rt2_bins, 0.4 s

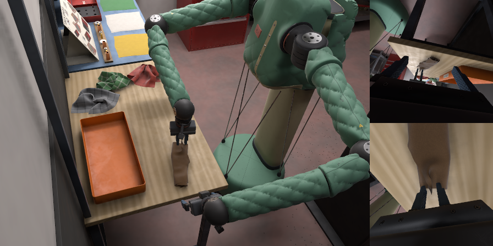R 626 265 881, 0 0 -100, 98 -18 0, 26. L 667 601 938, 0 -67 -74, 100 0 0, 110. Base. Camera 966 1176 2011, -25 -65 -72, -95 31 5

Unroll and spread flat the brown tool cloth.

0 128 128 127 128 128 130 255 128 128 128 128 128 128 0 128 128 128
